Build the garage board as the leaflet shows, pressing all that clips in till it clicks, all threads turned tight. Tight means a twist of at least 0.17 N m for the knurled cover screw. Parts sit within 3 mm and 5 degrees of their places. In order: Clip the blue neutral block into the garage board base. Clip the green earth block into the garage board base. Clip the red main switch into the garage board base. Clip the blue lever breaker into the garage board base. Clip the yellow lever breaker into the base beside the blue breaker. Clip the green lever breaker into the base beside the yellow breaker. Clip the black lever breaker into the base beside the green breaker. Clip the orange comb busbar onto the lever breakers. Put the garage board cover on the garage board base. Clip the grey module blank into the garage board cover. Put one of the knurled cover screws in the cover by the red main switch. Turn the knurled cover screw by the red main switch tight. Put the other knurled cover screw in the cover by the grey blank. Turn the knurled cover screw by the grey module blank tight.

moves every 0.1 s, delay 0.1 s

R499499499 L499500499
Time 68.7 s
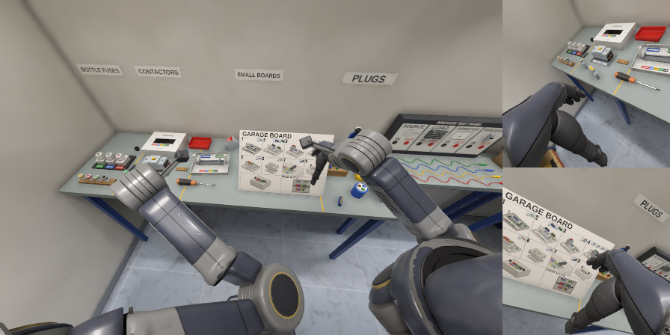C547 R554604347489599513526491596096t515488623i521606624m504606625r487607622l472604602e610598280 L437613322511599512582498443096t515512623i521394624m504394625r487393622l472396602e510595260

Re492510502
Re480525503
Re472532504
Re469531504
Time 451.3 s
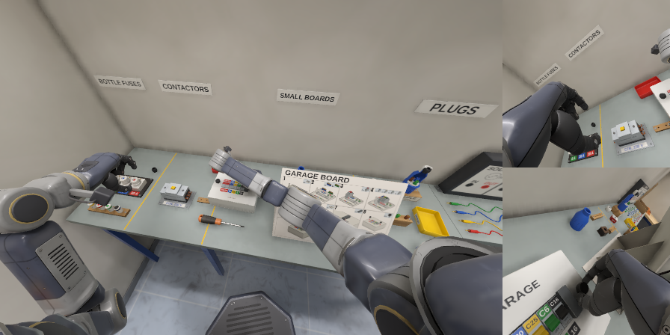C547 R505657365504600500598496520006t513531624i515562625m507543564r490541557l478541552e535605309 L416594328500592539500539408032t515485624i515422626m507456574r490460566l478461559e417626251

R501498497500491500500t500499500i500501500m500500501r500500501
R501498497500482500500t500498500i500502500r500499501
R501498498500470501500t499497500i500503500e529512496
R501499498500461501500
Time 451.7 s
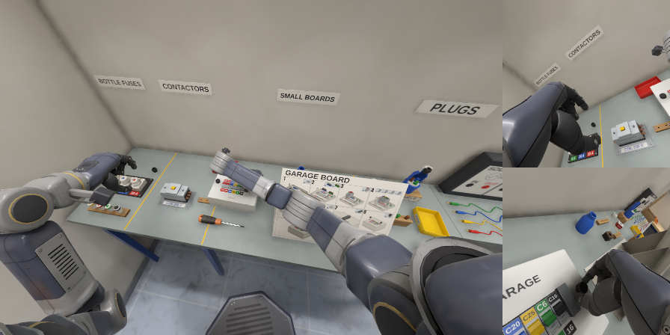C547 R505657364504600501594496533009t515530624i515564626m507544565r490542557l478541552e540607308 L416595328500592539500539408032t515485625i515422626m507456574r490460566l478461559e418626251

R501500498500458500500
R501500499500458500500e541511489
R501500499500458500500
R501500499500457500500
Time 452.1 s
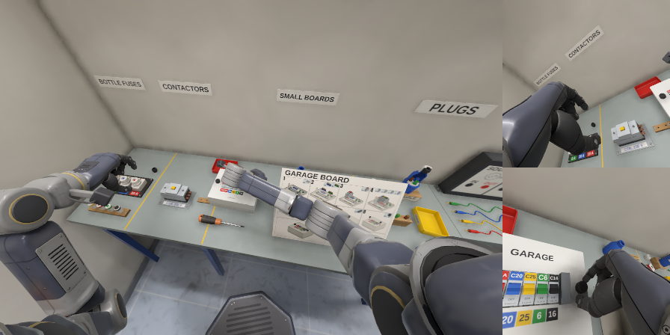C547 R504657365502600503558496581012t514528624i515566626m507544565r490541558l478541552e557613304 L416595328500592539500539408032t515485625i515422626m507456574r490460566l478461559e418626252

R501500499500457501500e541502485
R501500499500458501500
R501499499500463500500
R501499500500470500500i500499500e524492497
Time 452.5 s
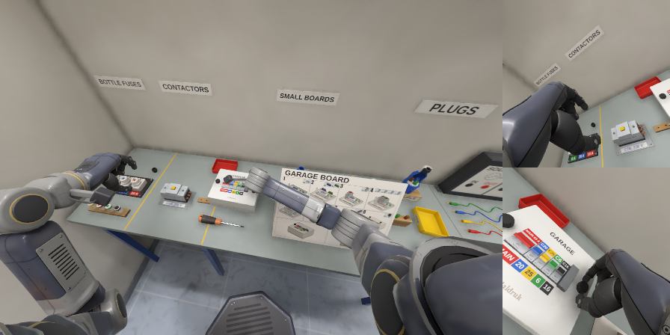C547 R504657364500600503497497600012t514528624i515567626m507544565r490541558l478541552e574615298 L416595328500592539500539408032t515485625i515422626m507456574r490460566l478461559e418627251

R500499500500483501500i500498499
hold
hold
R501499499500500500500
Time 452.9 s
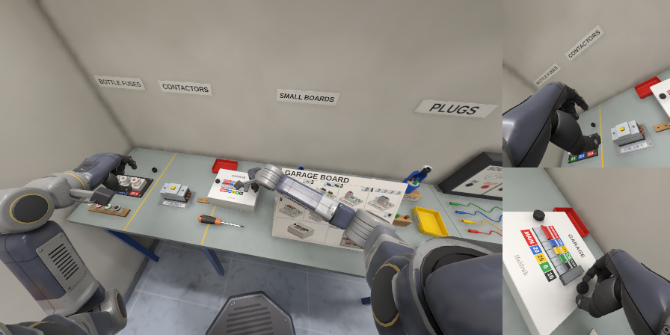C547 R504657365498600503469496595012t514528624i515566625m507544565r490541558l478541552e581613297 L415595328500592539500539408032t515485625i515422626m507456574r490460566l478461559e417626251

hold
hold
R501500500t501504500i500502500m499500509r500499508l501498508
R501500501t501505500
R500499501
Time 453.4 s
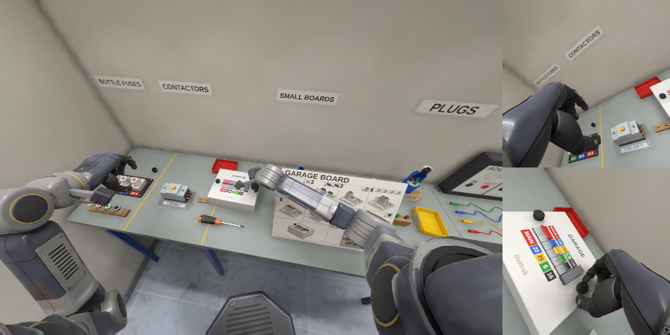C547 R504657365499600503469496595011t514528624i515566625m507543567r490541559l479540553e581613297 L416595328500592539500539408032t515485625i515422626m507456574r490460566l478461559e417626251

R500499501500502500500t501500500
R501499501500510500500t501506498i500495499m501500500l500500499
R500500500500518500500t501513496i501488497m500500497r500500497l500500497
R499500499501529500500t502520493i502482495e476506506
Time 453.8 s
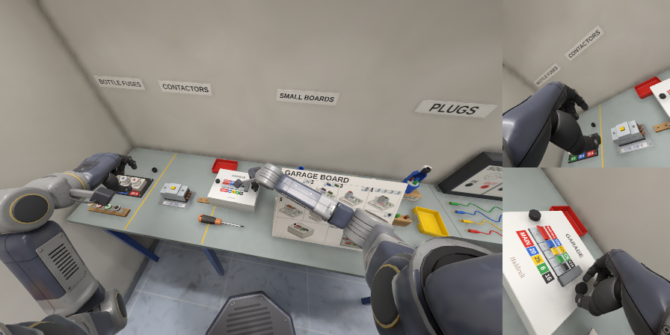C547 R505657366499600503479497598010t515530624i515566625m506543573r490540565l479539559e577614297 L415595328500592539500539408032t515485625i515422626m507456574r490460566l478461559e417626252

R499500499501538500500m500500497r500500497l501500497
R499500499500542499500t504519494i502486496m500500497r500500497l501501497
R499499499500543499500m500500497e458494517
R499499500500543499500t505518494m500500497r500500497l500500498
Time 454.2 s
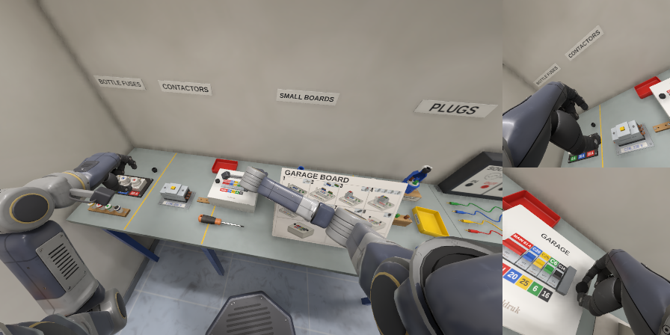C547 R504657365501600503526497596006t513532624i515563624m506544570r490540562l479539556e566615300 L415594328500592539500539408032t515485625i515422626m507456574r490460566l478461559e417626252

R499499500501543500500m500500497r500500497l500500498
R499499500501544500500
R500499500500543499500m500500497r500501498l500501498
R500499500500538499500e461480512
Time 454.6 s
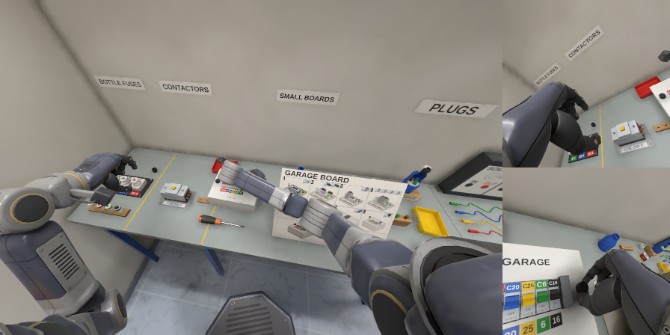C547 R504657366502600502579497561006t513532624i515563624m506544566r491540558l479540553e548611306 L416595328500592539500539408032t515485625i515422626m507456574r490460566l478461559e418627252

R501499500500531500500
R501499500500518500500i503485495m500501499r499501499l500501499
hold
hold
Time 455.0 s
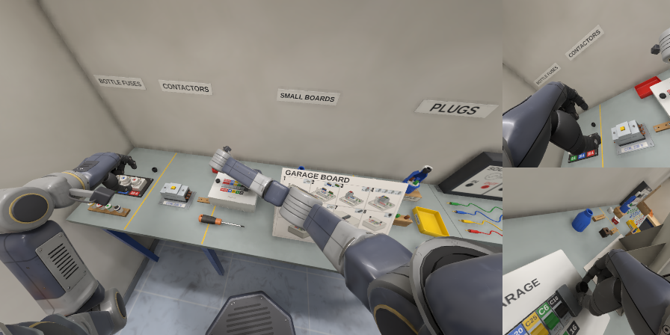C547 R505657365504600500598496521006t513533624i516563624m506544564r490541557l479541552e536604309 L416594328500592539500539408032t515485625i515422626m507456574r490460566l478461559e418626252

Rt506517495m500501499r500502499
Rt504513496i501489496r500501499
R502499499t501505499i500496499r500499500
R502498499500499501500t500499500i500501500m500499501
R502498499500491500500t500499500i500501500
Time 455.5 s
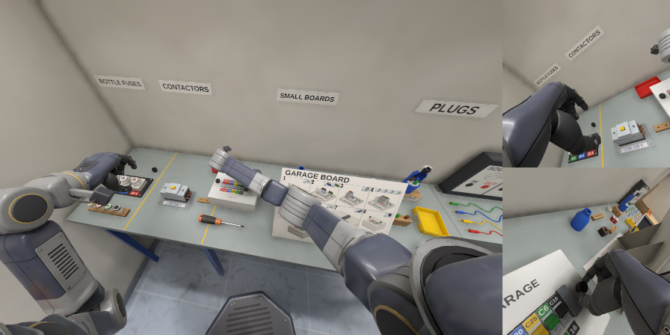C547 R505657365504600500598496521008t513532624i516564625m506545562r490542556l478541551e536605309 L416594328500592539500539408032t515485624i515422626m507456574r490460566l478461559e418626252

R502499498500481500500
R501499498500470501500
R501499498500462501500e537515492
R501500498500459500500
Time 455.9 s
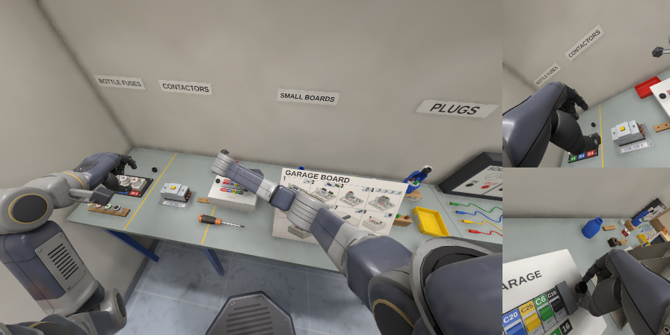C547 R505657365503600501589497546010t513530624i516565625m506544564r490541556l478541551e543609307 L416594328500592539500539408032t515485625i515422626m507456574r490460566l478461559e418626251

R501501499500458500500
R501500499500457500500i501499500e542509486
R501500498500457501500
R501500498500457501500e540503486
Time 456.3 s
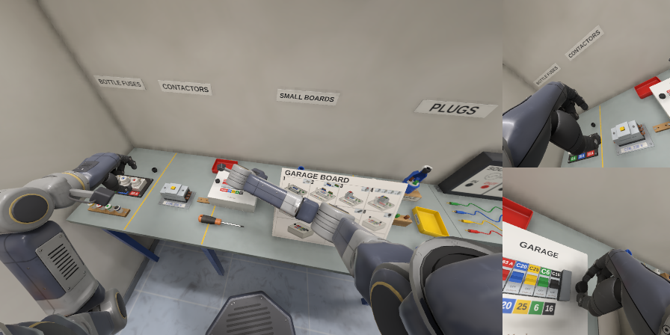C547 R504657365502600503544497590009t514531624i516566625m506544564r490541556l478541551e561615302 L416595328500592539500539408032t515485625i515422626m507456574r490460566l478461559e418626251

R500500499500458500500i500498500
R500499500500463500500
R500499500500470501500i500497499e524492496
R500499499501483501500
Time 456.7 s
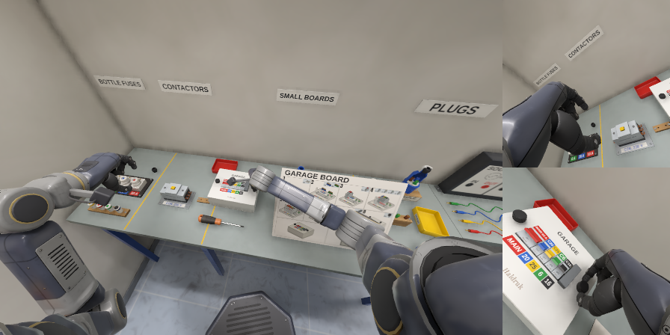C547 R504657365500600503484497599009t514531624i516566625m506544564r490541556l478541551e576615297 L415594328500592539500539408032t515485624i515422626m507456574r490460566l478461559e417626251

Ri501497499
R500499499500499500500
hold
hold
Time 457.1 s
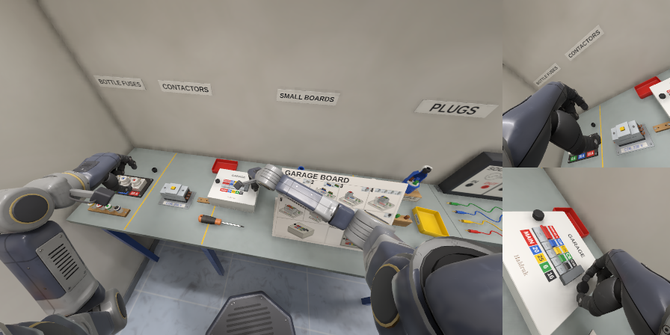C547 R504657365499600504469496595009t513531624i517566625m506544564r490541556l478541551e580613296 L416595328500592539500539408032t515485625i515422626m507456574r490460566l478461559e417626251

R501499500t502501500i499500500m500499511r500499510l501498509
R501500501t502506499i499496499m500499509r500499508l501498507
R501500501500501500500t502508498i499495499m500500503r500501502l500500502
R501499501500503500500i500495499m500500497r500500497l500500498
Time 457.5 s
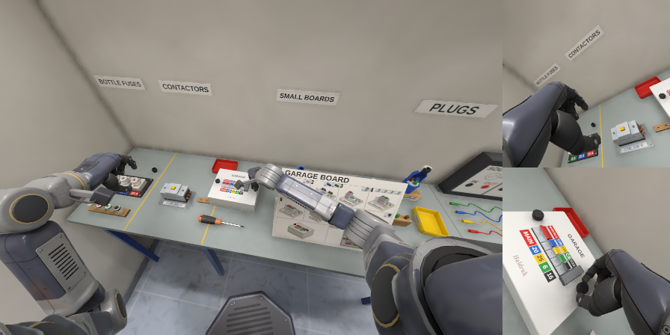C547 R504657366499600504469496595008t514531624i516565625m507543571r490540564l479539557e580613297 L416595328500592539500539408032t515485625i515422626m507456574r490460566l478461559e417626251

R501499501500509500500t502510497i501493498r500500497l501500498
R500500500500518500500t502513497i501492498m500500497r500500497l501501498
R500500499500529500500t502515496i501490497m500500497l500501498e476505506
R500500499500538500500t502517495i501489497m500500497r500501497l500500498
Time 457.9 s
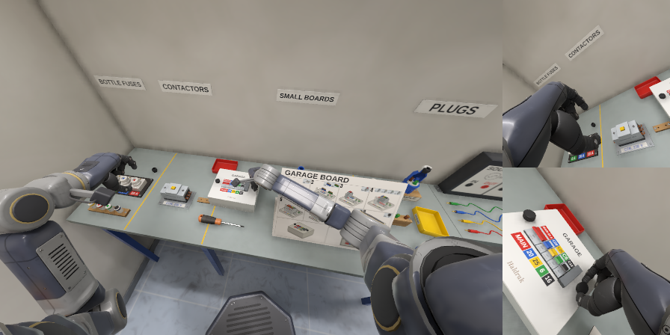C547 R504657366499600503483497598007t514531624i516563624m507543568r490540560l479540555e577614297 L415595328500592539500539408032t515485624i515422626m507456574r490460566l478461559e417626252

R500500500501543499500t503518494i502486496m500500497l500500498
R500500500501544499500i502485495r500501498e458495517
R500500500500544499500m500501498
R500500500500544499500t503518494r500501499l500501499
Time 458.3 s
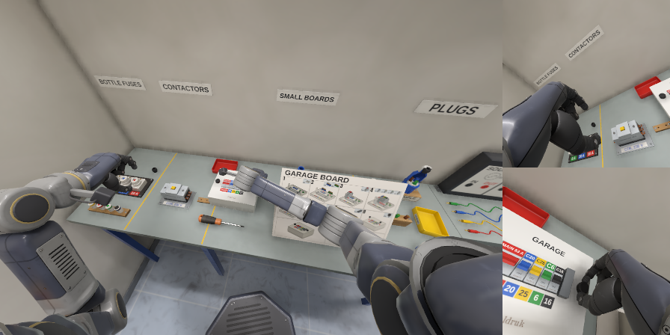C547 R504657366501600503542497591006t514532624i516563625m507543564r490541557l479541552e562615302 L416595328500592539500539408032t515485625i515422626m507456574r490460566l478461559e418627252

R501500500500543499500
R501499500500542500500
R502499499500538500500i502486495m500501499r499501499e463480511
R502500499500531499500
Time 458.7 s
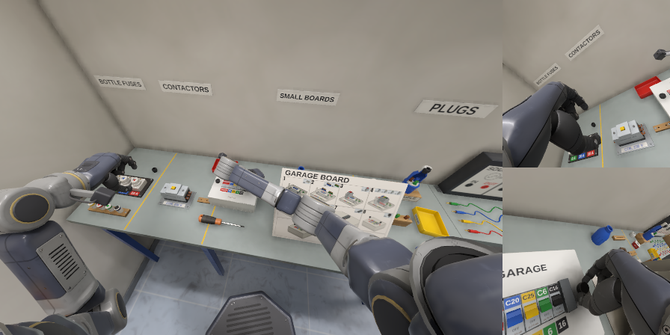C547 R504657366503600501588497548006t513532624i516563624m507544563r490542557l478542551e543609307 L416595328500592539500539408032t515485625i515422626m507456574r490460566l478461559e418626252

R502499498500518499500t504515495i502489496
R502499498t503513496i501491497
R502499499500501500500t504511497i501492498
Rt504513496i501490497
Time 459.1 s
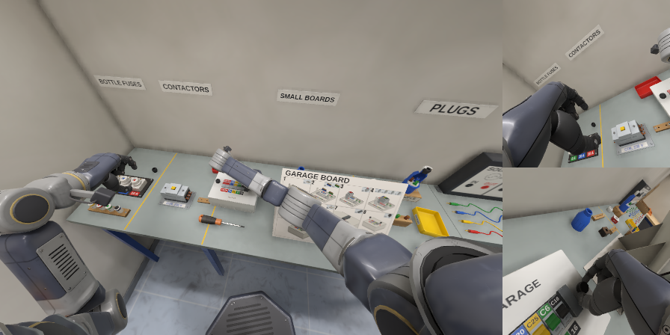C547 R505657366504600500598496521007t513533624i516564624m507545562r490543556l478542551e535604309 L416595328500592539500539408032t515485625i515422626m507456574r490460566l478461559e418627251

Rt504515495i501488496
Rt503512496i501490497
R502499498t501504499i500497499
R503498497500499500500t500499500i500501500
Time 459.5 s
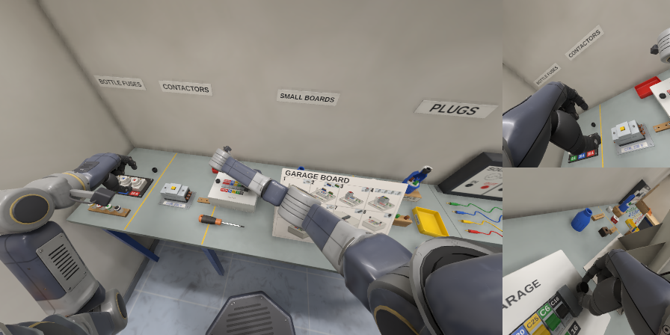C547 R504657366504600500598496521007t513532624i516564624m507545562r490543556l478542551e535604309 L416595328500592539500539408032t515485624i515422626m507456574r490460566l478461559e418627251

R502498497500492500500t500499500
R501499497500482501500i500501500
R501499497500470501500
R501499498500462500500
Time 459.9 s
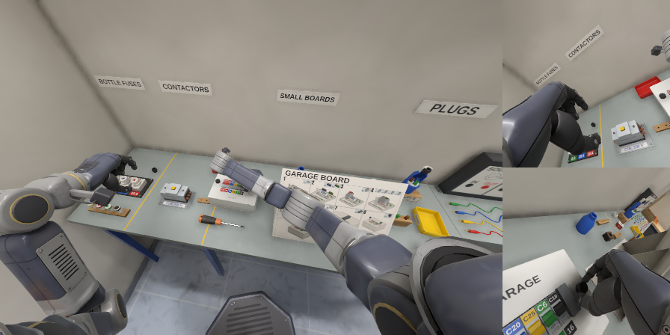C547 R505657365504600501594496533009t515531624i516565624m507545562r490543556l478542551e539607308 L416595328500592539500539408032t515485625i515422626m507456574r490460566l478461559e418627251

R501500499501458500500t499501500e542515491
R501500499501457501500
R501500499500457501500
R500500499500458500500i501499500e540506485
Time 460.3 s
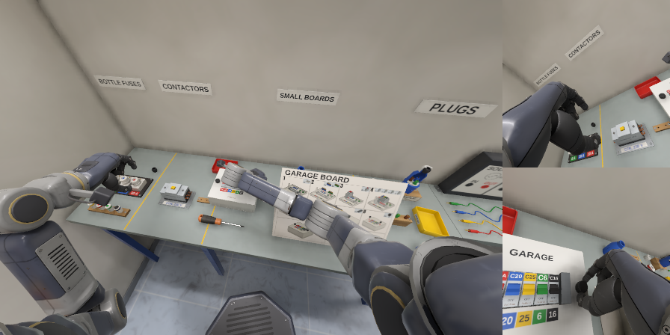C547 R505657365502600503558496582010t513531624i516566624m507545562r490543556l478542551e557614304 L416594328500592539500539408032t515485625i515422626m507456574r490460566l478461559e417626252

R500500498500458500500i501498500
R501499499500458500500
R501499499500463501500e531495492
R500499500500470501500
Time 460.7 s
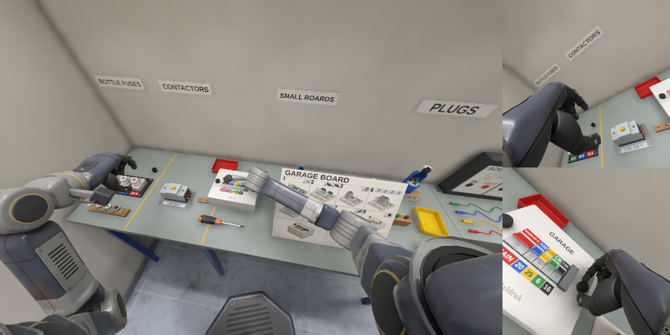C547 R504657365500600504498496600010t513531624i517566625m507545562r490543556l478542551e573616297 L416595328500592539500539408032t515485624i515422626m507456574r490460566l478461559e417626251

R500499500500482500500i500497499
hold
hold
hold
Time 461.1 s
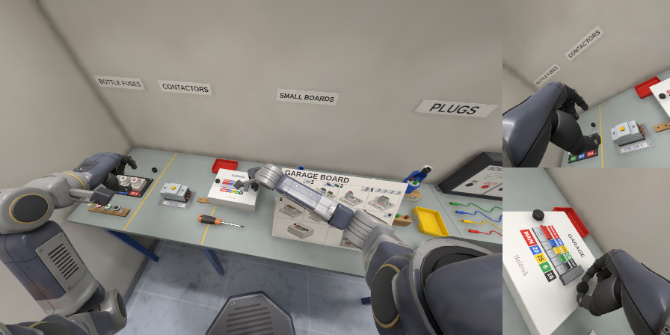C547 R504657365499600504469496595009t513531624i516565624m507545562r490543556l478542551e580613296 L416595328500592539500539408032t515485624i515422626m507456574r490460566l478461559e417626251

R501500500t502502499i499500500m500498512r500498510l501497508
R501500501t503508498i500496499m500498510r500498508l501498507
Rt502509498i500495499m500500503r500500503l501500502
R500499501500502500500m500500497r500500497l501501498
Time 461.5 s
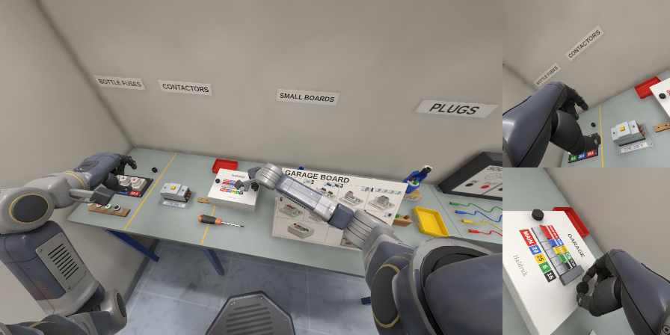C547 R504657366499600503469496595008t514531624i516565624m507543571r490541563l479539557e580613296 L416594328500592539500539408032t515485625i515422626m507456574r490460566l478461559e417626252

R500499501500509500500t501510498i501494499r500500497
R500499500500518500500t501512497i501492498m500500497r500501497l500500498
R500500499500530500500t502515495i501491497m500500497r500501497l500500498
R500500500501539500500t502516495i501489497m500500497l500500498e468503510
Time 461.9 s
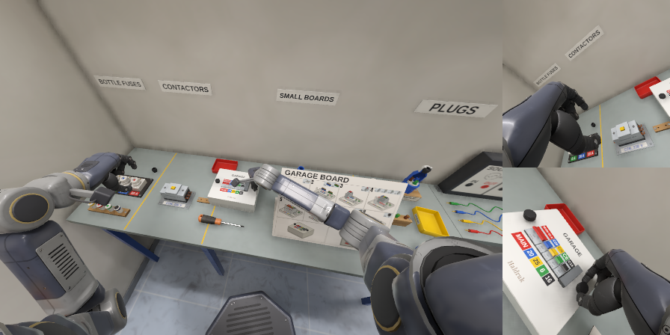C547 R504657366499600503482497598007t514532624i516564624m507543568r490541560l479540555e577615297 L415594328500592539500539408032t515485625i515422626m507456574r490460566l478461559e417626252

R500500500501543500500t503518494i502487496m500501497r500501497l500501498
R500500500501544499500t503518494i502486495
R500500500500544499500e457490518
R500500500500543500500m500501499r500501499l500501499
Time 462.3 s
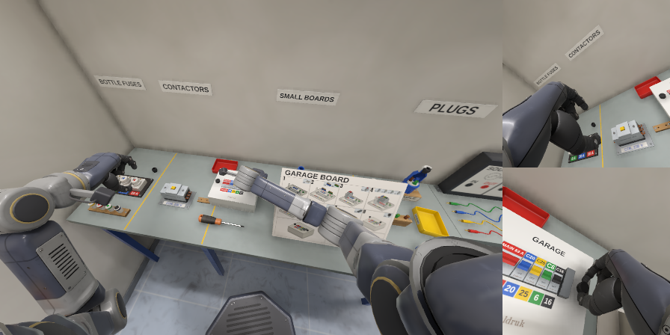C547 R504657366502600503549497587006t513533624i517564624m507544563r490543556l478541552e557614304 L416595328500592539500539408032t515485625i515422626m507456574r490460566l478461559e418627252

R501499500500543500500
R501499500500543499500
R502499499500539499500
R502499499500531499500t505516495i501488497
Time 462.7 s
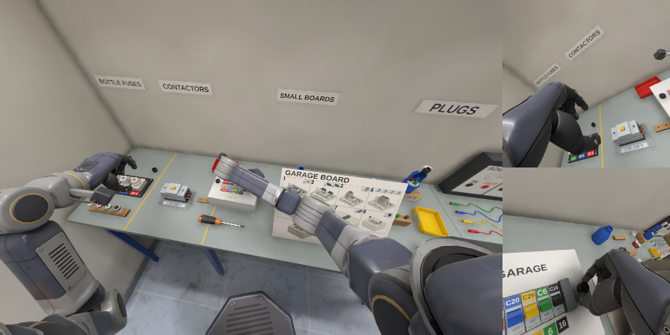C547 R504657366503600501588497548007t512533624i517563624m507545563r490543556l478542551e543609307 L416595328500592539500539408032t515485624i515422626m507456574r490460566l478461559e418626252

R502499498500518499500t504514496i500490497
R502499498t504508498i500496499
Rt503506498i500496499
Rt503509498i500494499
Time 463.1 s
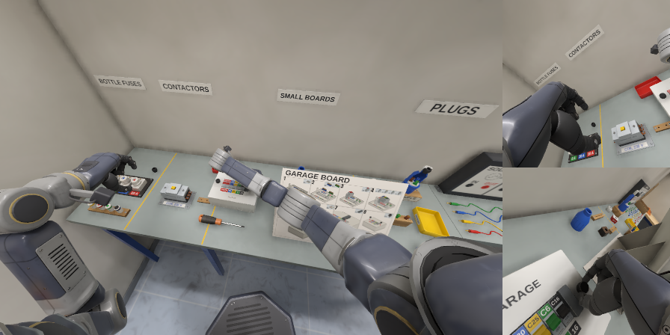C547 R505657366504600500598496520007t513533624i516564624m507545563r490543556l478542551e535605309 L416595328500592539500539408032t515485625i515422626m507456574r490460566l478461559e418626251

Rt502507498
R502499498t500503499i500498499
R503499498500499501500t500499500i501501500
R502499497500491501500
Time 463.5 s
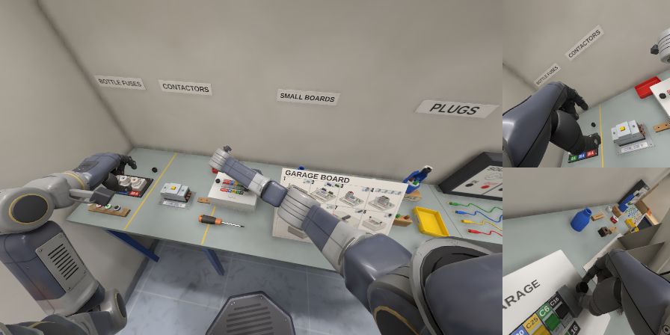C547 R505657365504600500598496520008t514532624i516564624m507545563r490543556l478542551e535605309 L416595328500592539500539408032t515485624i515422626m507456574r490460566l478461559e418626251

R502498497500481500500t499500500i500501500e520509498
R502499498500470500500
R501500499500462501500
R501500499500458501500
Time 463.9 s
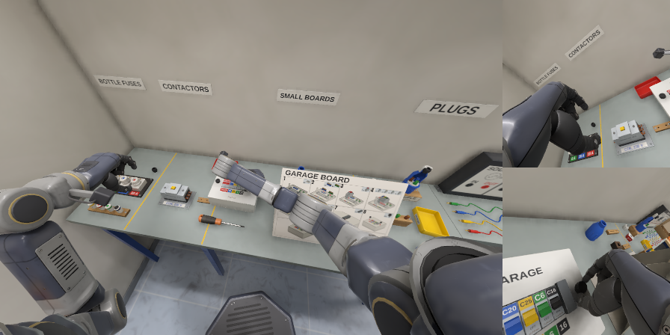C547 R505657365503600501585497552010t513530624i516565624m507545563r490543556l478542551e543609307 L416595328500592539500539408032t515485624i515422626m507456574r490460566l478461559e418626251

R501499499501458500500e542512488
R501499499501458500500
R501500499500457501500
R500500499500457501500e539503485
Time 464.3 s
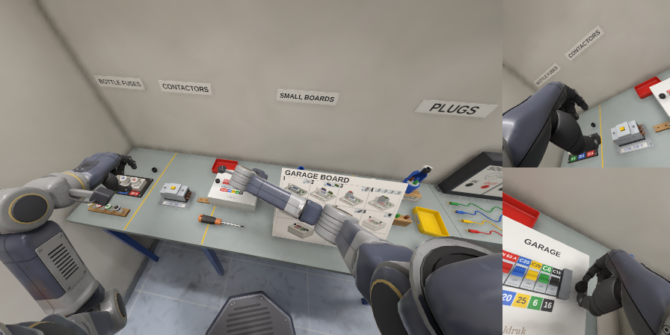C547 R505657365501600503529497596010t513531624i516566625m507545563r490543556l478542551e565616299 L416594328500592539500539408032t515485625i515422626m507456574r490460566l478461559e417626252

R500500499500458500500i501498500
R501499499500463500500
R501499500500470501500e523493496
R500499500500483501500
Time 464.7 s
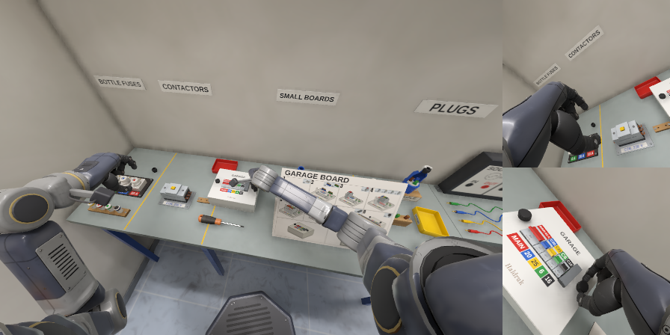C547 R504657365499600503474496597010t513531624i516566625m507545563r490543556l478542551e578615296 L415595328500592539500539408032t515485625i515422626m507456574r490460566l478461559e417626251

R500499499500494500500i500497499
hold
hold
R500500500t502503501i499502501m499498512r500497510l501497509
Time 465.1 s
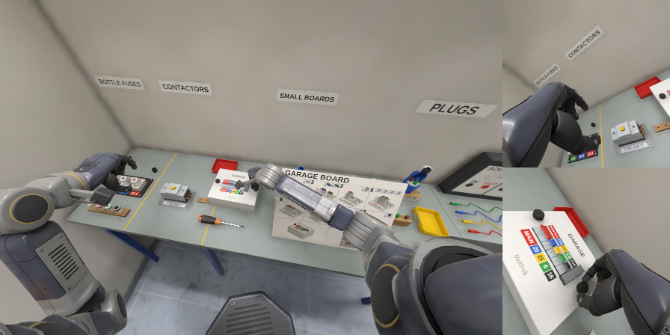C547 R504657365499600503469496595009t513531624i516566625m507545563r490543556l478542551e580614296 L416595328500592539500539408032t515485625i515422626m507456574r490460566l478461559e418627251

R500500501t502502500i499500500
R501499501500501500500t503510497i501493498m500500507r500498506l501498505
R501499501500503500500t503517494i502484495m500501498r500501498l500501498
R500500501501510500500t503519493i502484495m500500497r500500497l501500497
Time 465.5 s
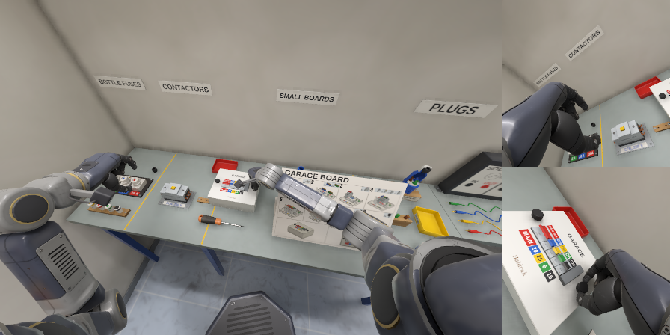C547 R504657366499600503470497595007t514532624i516564624m506543573r490540564l479539559e579614296 L415595328500592539500539408032t515485625i515422626m507456574r490460566l478461559e417627252

R500500500501518500500t503520493m500500497r500500497l501501497
R500500499500530500500m500500497r500500497l501501498e476504507
R500500500500540500500m500500497l500500498
R500500500500545499500m500500497r500501497l500500498
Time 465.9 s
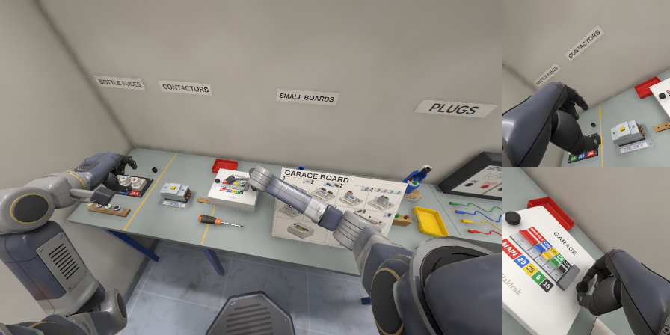C547 R504657366500600503504497600006t513532624i516563624m506544568r490541560l479540555e573616297 L415595328500592539500539408032t515485625i515422626m507456574r490460566l478461559e417627252

R500500500500546499500m500500497l500500498e456493519
R500500500501546499500
R501499500501545499500m500500497r500501498l500501498
R502499500500540499500
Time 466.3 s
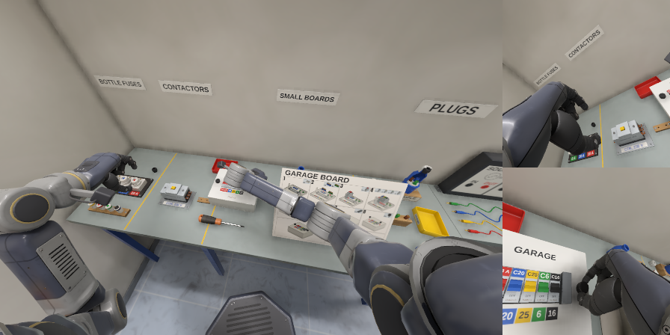C547 R504657366502600502565497576006t513533624i516563624m506544565r490541558l479540553e556614304 L416595328500592539500539408032t515485625i515422626m507456574r490460566l478461559e418626252

R502499500500532500500
R502499500500519500500t505519494m500501499r499501499l500501499
hold
hold
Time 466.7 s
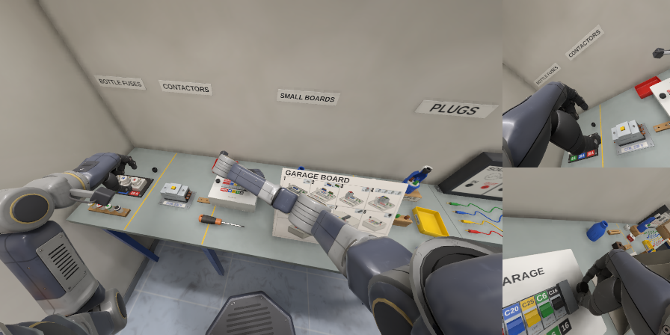C547 R505657366503600501589497546006t512532624i516563624m506544563r490542556l478542551e543610307 L416595328500592539500539408032t515485625i515422626m507456574r490460566l478461559e418626251

R503499499t504515496i501489497
R502498498501499500500t501505499i500496499
R502498497501491500500t499499500i500501500
R502499497500481500500i500501500e520506497
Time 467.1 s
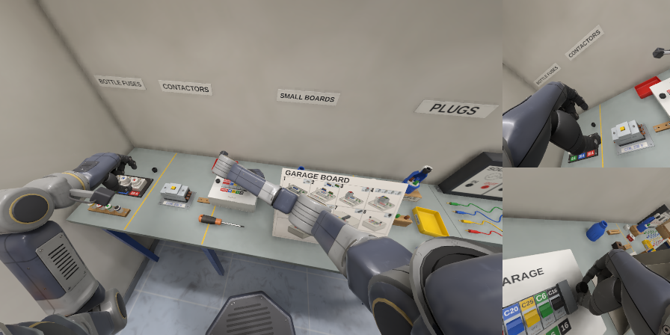C547 R505657366503600502588497548008t513532624i515564624m506545563r490543556l478542551e543610307 L416595328500592539500539408032t515485625i515422626m507456574r490460566l478461559e418626251

R502499497500470500500
R501499498500460500500
R501500498500456500500e542511486
R501500499500455500500
